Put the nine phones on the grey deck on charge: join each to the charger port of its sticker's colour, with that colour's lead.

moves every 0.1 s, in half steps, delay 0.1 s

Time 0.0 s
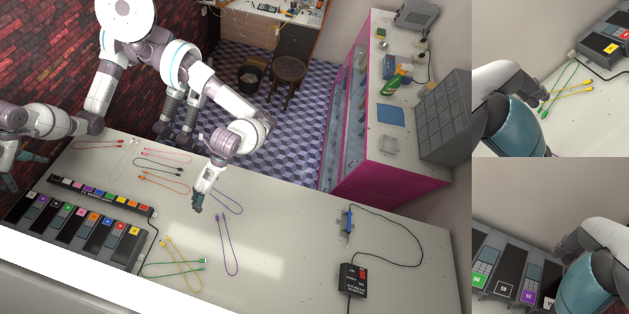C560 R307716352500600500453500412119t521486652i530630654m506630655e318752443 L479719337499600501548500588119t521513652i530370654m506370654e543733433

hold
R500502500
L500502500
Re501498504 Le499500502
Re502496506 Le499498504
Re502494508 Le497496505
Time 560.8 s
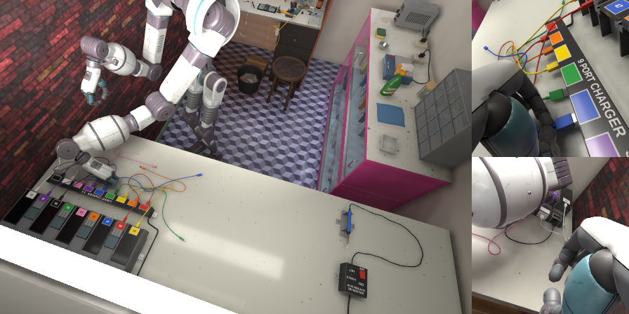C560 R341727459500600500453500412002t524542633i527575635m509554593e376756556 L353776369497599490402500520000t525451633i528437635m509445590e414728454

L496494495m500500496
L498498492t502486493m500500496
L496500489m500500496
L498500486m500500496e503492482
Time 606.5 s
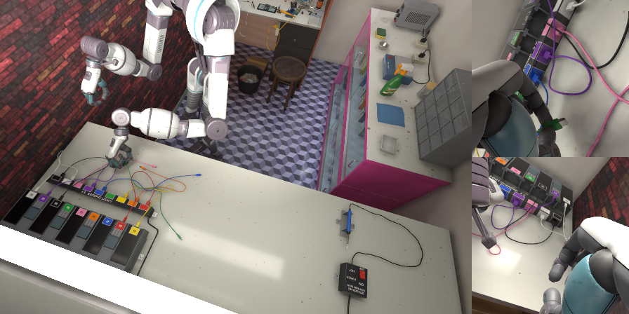C560 R341727459500600500453500412002t524542633i527575635m509554593e376755556 L371770392527593474560504580000t524453632i527430634m509444578e484746438

L503518495507494510500t500497499i500503499
Lt500501500i501500500
L500500500500500500500i500499500
Lt500501500
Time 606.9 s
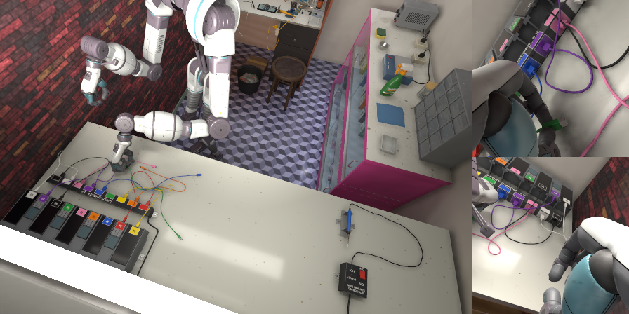C560 R341727459500600500453500412002t524542633i527575635m509554593e376755556 L372774391521596482555504583000t524454632i527429635m509444578e487748441

Lt501501500i500499500
Lt501503500i500497500
Lt500508501i499493500m500501504
Lt500509501i499491500m500502508
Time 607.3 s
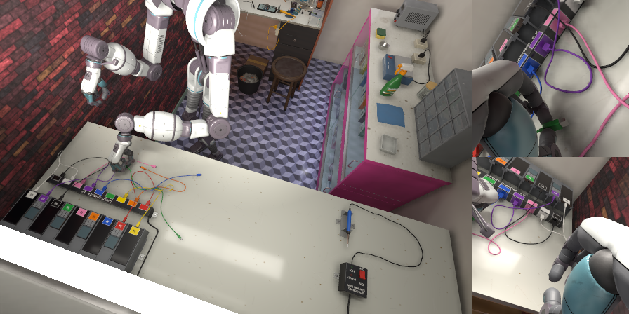C560 R341727459500600500453500412002t524542633i527575635m509554593e376755556 L372774391521596482555503583000t525456632i527427635m509444578e487748441

Lm500502509
Li499497500m500500508
Lm500499506
L500498500m500499504
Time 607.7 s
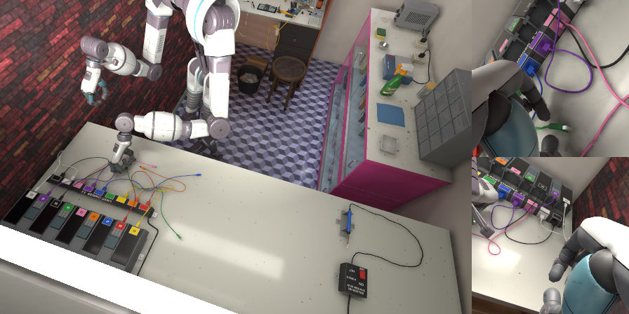C560 R341727459500600500453500412002t524542633i527575635m509554593e376755556 L372774391521596482555503583011t525464633i526419635m509446589e487748441

L499488498501500502500m500500503
L503478495503502503500
L506476494509504510500m500500501
L512482490516506518500
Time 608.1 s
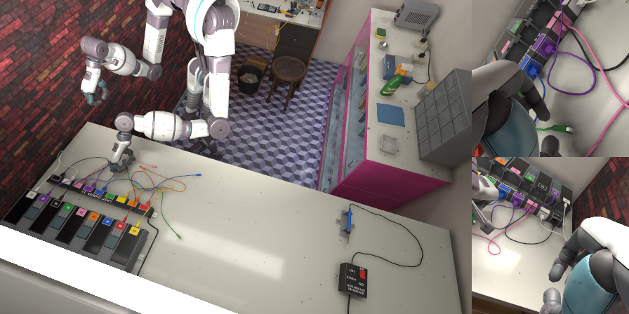C560 R341727459500600500453500412002t524542633i527575635m509554593e376755556 L372772390520596483556503583012t525465633i526419635m509446593e487747440

L516488485525510526500
L519490482528512531500e561494496
L519492480525510528500
L516498483519506521500
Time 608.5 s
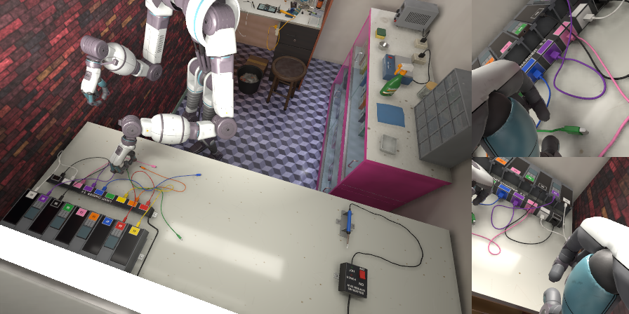C560 R341727459500600500453500412002t524542633i527575635m509554593e376755556 L374768388502600498561501579012t525465633i526419635m509446593e496746439

L510498491512504511500
hold
L499500498
hold
